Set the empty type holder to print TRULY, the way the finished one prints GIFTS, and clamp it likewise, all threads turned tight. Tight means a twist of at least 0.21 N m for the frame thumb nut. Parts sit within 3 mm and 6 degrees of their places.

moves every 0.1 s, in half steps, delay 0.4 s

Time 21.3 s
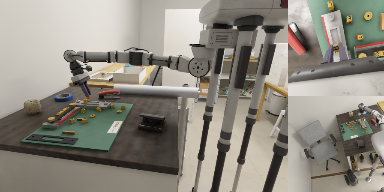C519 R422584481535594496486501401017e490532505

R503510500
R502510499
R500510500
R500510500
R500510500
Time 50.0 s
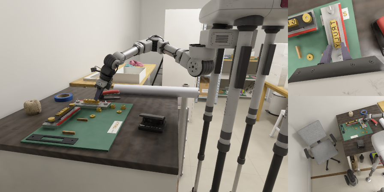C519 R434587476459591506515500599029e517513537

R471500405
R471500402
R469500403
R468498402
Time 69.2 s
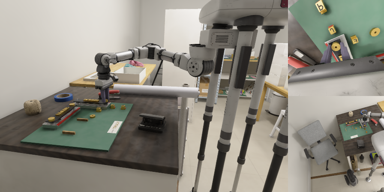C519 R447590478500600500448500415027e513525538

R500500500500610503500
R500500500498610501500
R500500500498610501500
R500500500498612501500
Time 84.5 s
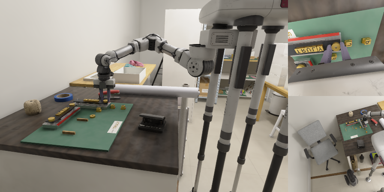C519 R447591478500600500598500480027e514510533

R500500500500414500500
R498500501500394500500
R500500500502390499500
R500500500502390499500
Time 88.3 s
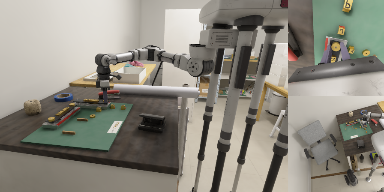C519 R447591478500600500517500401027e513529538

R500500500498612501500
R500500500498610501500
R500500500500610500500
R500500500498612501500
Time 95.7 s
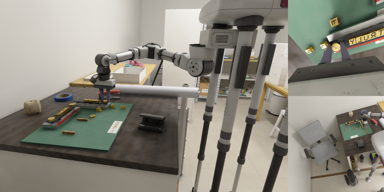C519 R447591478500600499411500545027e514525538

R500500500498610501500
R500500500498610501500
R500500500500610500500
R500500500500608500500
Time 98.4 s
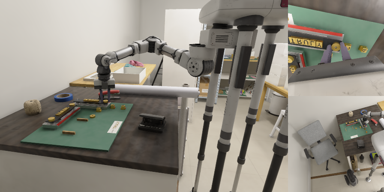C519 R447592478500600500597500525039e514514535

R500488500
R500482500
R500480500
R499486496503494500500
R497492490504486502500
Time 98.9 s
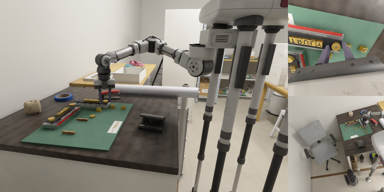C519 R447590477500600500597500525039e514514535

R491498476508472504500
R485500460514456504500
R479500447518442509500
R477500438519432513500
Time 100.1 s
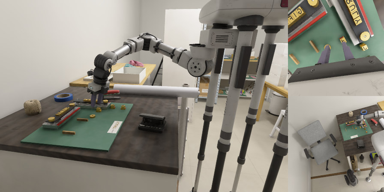C519 R438588453470595510532500595039e503510520

R499514496
hold
hold
R500500500
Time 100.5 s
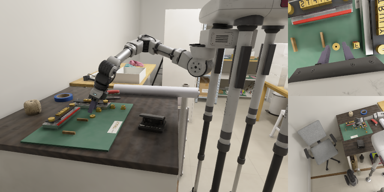C519 R435593446459591503507500600039e501513520

R500506500
R500512500500498500500
R500520500
R502524499
R502522499
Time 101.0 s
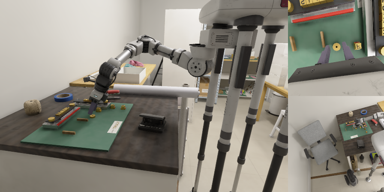C519 R435594446459591503507500600039e501513520

R500516500500500500461
R500508500
hold
hold
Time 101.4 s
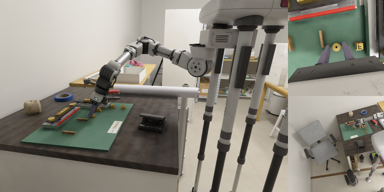C519 R436598446459591502506500600039e500516520

hold
hold
hold
R500490500
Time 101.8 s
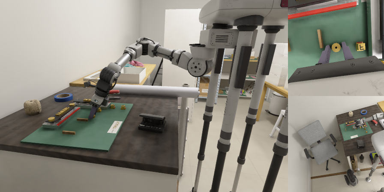C519 R436599446459591502506500600027e500516520

R498480501
R494464508500496500500
R486454517500490500500
R473454533502480499500
R459458544502470499500
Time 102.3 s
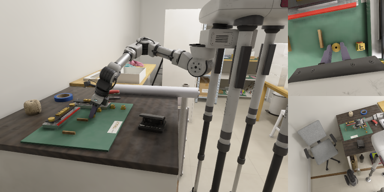C519 R435597446459591502506500600026e501515520

R448472559500460500500
R441488567500454500500
R438498572500452500500
R436500574500452500500
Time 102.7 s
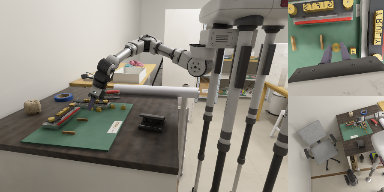C519 R430588452460592497492499600026e505512525

R436500574500452500500
R439500571503452500500
R446500563503456500500
R452500552501462502500
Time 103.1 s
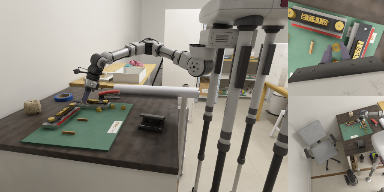C519 R417586467464592483459500591026e509520532

R467502538501474502500
R479502522501484502500
R492500509
R497500503
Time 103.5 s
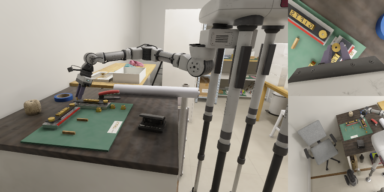C519 R405587480471592473433501574026e506529531

hold
hold
hold
R504500499
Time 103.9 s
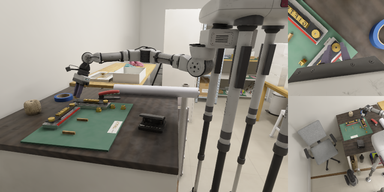C519 R403587483472592471428500569026e504531529

R507502499500498500500
R506504501
R503506500
R500508500
R500508500
R500506500
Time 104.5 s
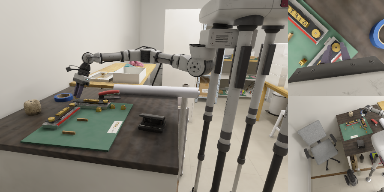C519 R404587483472592471427500568026e505531530

R500506500
R500506500
R500506500
R500504500
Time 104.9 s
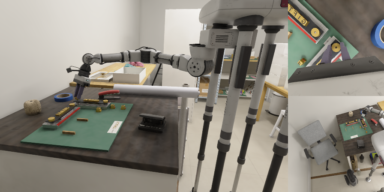C519 R404589483472592471427500568026e505532530

R500504500
hold
hold
R500500500
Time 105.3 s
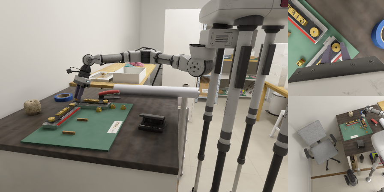C519 R404590483472591471427500568026e505532530

hold
hold
hold
R500500500500500500510
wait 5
R500502500500496500500
R500502500502490499500
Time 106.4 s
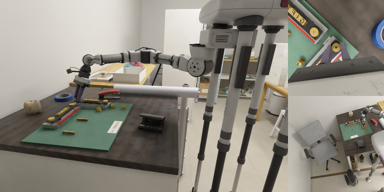C519 R404590483472592471427500568033e505532530

R500504500505476496500
R502502499508456494500
R500502500512438493500
R500500500515420493500
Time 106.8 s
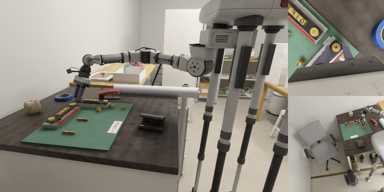C519 R404590483473592470426500567036e505533529

R500500500519406495500
R500500500522398498500
R501498502523398502500
R501498502521398506500
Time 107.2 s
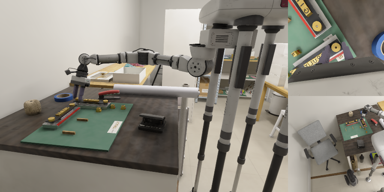C519 R404590483488594469407500537036e497534520

R501498502519398507500
R501500502517398512500
R501500502514404514500
R500500503510418512500
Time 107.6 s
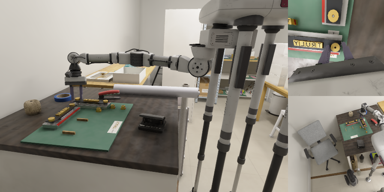C519 R404590483506598481406499465036e489533504

R500500500508438509500
R500502500504458507500
R500500500501476504487
R500500500
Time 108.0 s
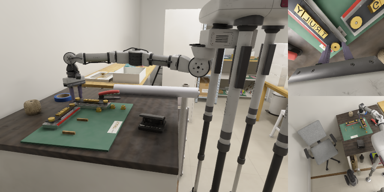C519 R404590484505600497452500412036e490531505

R500500500500498500500
hold
hold
hold
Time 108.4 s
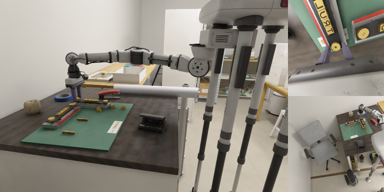C519 R404590484500600500477500403036e491530507

R500502500500500500496
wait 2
R502502499500544500500
R502502499498588501500
R502502499498608501500
R502502499498610501500
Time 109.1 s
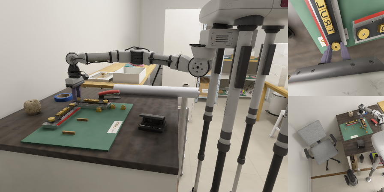C519 R404590484500600500477500403027e491530507

R500502497498610501500
R500502497498610501500
R499502498498610501500
R499502498498610501500
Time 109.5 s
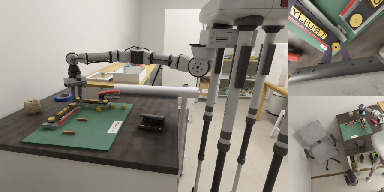C519 R404590484500600500420500440027e491530508

R499502498498610501500
R499500498498610501500
R499500498498610501500
R499500498500610503500
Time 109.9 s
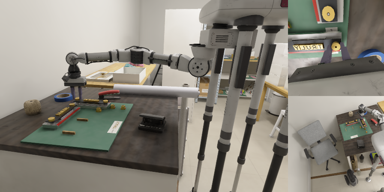C519 R404591484500600500401500516027e491529507

R499500498500610503500
R499500498498610501500
R499500498498610501500
R499500498500610503500
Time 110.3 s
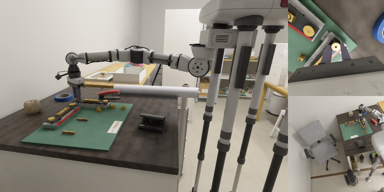C519 R404591484501600500443500582027e491528507

R499500498500610503500
R500500500498610501500
R500500500498610501500
R500500500498610501500
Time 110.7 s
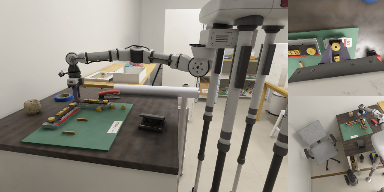C519 R404591484500600500519500598027e491527507

R500500500498610501500e500486497
R500500500498610501500
R500500500500610503500
R500500500498610501500
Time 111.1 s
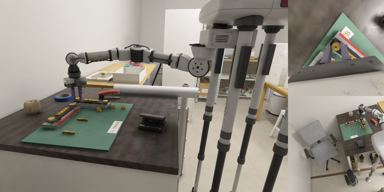C519 R404591484500600500584500555027e491526507

R500500500498610501500
R500500500500604500510
R500500500500566500506
R500500500500526500500
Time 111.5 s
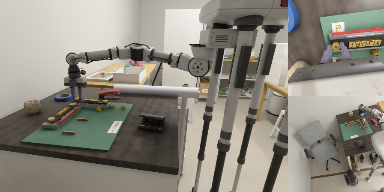C519 R404591484500600500598500478027e491524506

hold
hold
hold
R500500500500492500500
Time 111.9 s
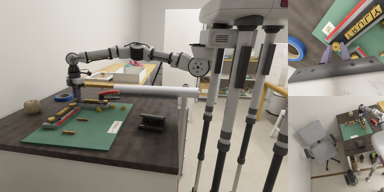C519 R404591484500600500575500434029e491523506

R500500500500454500500
R500500500500414500500
R500502500502394499500
R500502500502390499500
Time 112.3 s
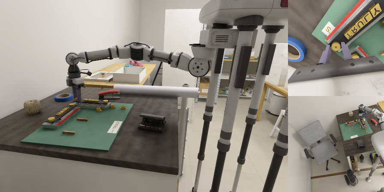C519 R404591484500600500576500435033e491523506

R500500500502390499500
R500498500502390499500
R500500500502388499500
R500502500500388500500
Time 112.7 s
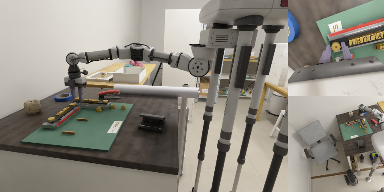C519 R404591483500600500600500499033e491525506

R501502502500390500500
R500500500502390499500
R500500500502390499500
R500500500502390499500
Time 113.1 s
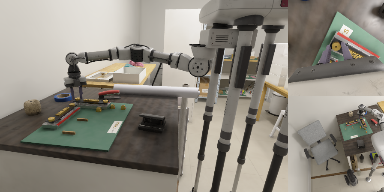C519 R404591483500600500569500572033e491526507

R498500501502390499500
R499500498500390500500
R500500500500388500500
R501500502502388499500
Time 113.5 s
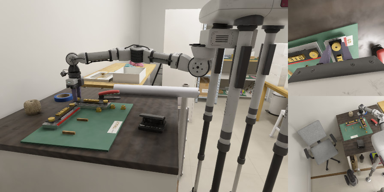C519 R404591484500600500497500600033e491527507

R500500500502390499500
R499500498502390499500
R500500500502390499500
R500500500502390499500
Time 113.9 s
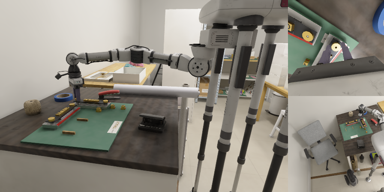C519 R404591484500600500425500566033e491528507

R500500500500390497500
R500500500500388497500
R500502500500388500500
R500502500500390500500
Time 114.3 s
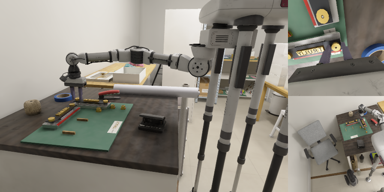C519 R404591484500600500400500493033e491529507

R500500500502390499500
R500500500502396499490
R500500500502434499500
R500500500500474500500
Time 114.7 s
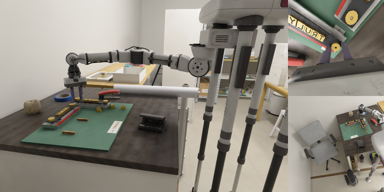C519 R404591484500600500436500423033e491530508

hold
hold
hold
hold
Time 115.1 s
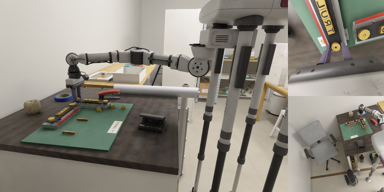C519 R404591484500600500481500402027e491531507

R500500500500544500500
R500500500498590501500
R500500500498610501500
R500500500498610501500
R500500500498610501500
R500500500498610501500
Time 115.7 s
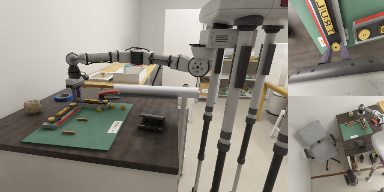C519 R404591484500600500461500408027e491530507

R500500500498612501500
R499500498498612501500
R499500498500610503500
R499500498500610503500
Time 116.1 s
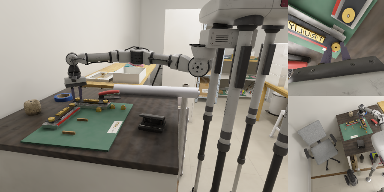C519 R404591484500600500407500464027e491530507

R500500500498612501500
R500500500498612501500
R500500500498610501500
R499500498498610501500
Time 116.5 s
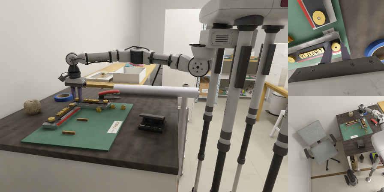C519 R404591484500600500409500542027e491529507

R499500498500610500500
R499500498500612500500
R500500500498612501500
R500500500500610503500
